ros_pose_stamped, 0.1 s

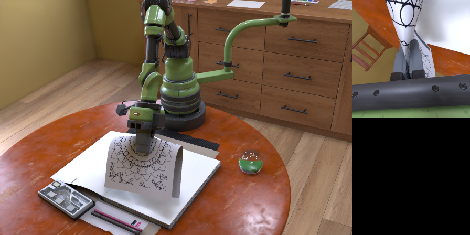R 347 -190 152, 47 -27 -84, -58 63 -52, 2. Camera 1156 -281 736, -83 19 -52, 25 97 -6
pose: {position: {x: 0.3472, y: -0.1902, z: 0.1524}, orientation: {x: -0.371, y: 0.885, z: -0.223, w: 0.171}}
gripper: {position: 0.0019}

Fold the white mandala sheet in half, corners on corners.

pose: {position: {x: 0.3598, y: -0.1882, z: 0.1430}, orientation: {x: -0.351, y: 0.860, z: -0.329, w: 0.170}}
gripper: {position: 0.0044}
